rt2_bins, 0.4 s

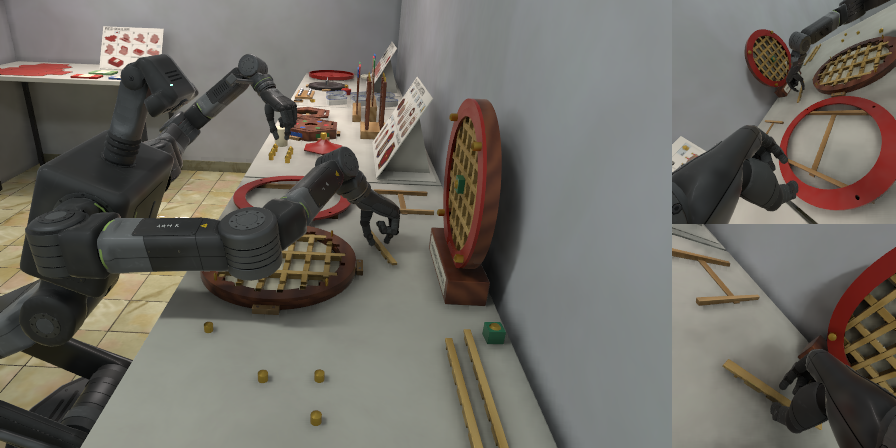R 679 78 24, 5 1 -100, 95 31 5, 10, tips 15 29 124, 15 65 125, 7 43 74, -10 41 66, -21 39 60. L 398 474 154, 13 -11 -99, -76 63 -17, 15, tips 15 -26 124, 15 -69 125, 6 -43 74, -10 -40 66, -22 -39 59. Base. Camera 593 -975 547, -1 91 -42, 100 3 4

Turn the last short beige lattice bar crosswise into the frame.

0 128 128 124 128 128 128 252 128 132 128 128 123 128 128 128 128 128 128 128 128 128 128 128 128 128 128 128 128 214 128 128 128 128 128 128 128 128 128 128 128 128 128 128 128 128 128 128
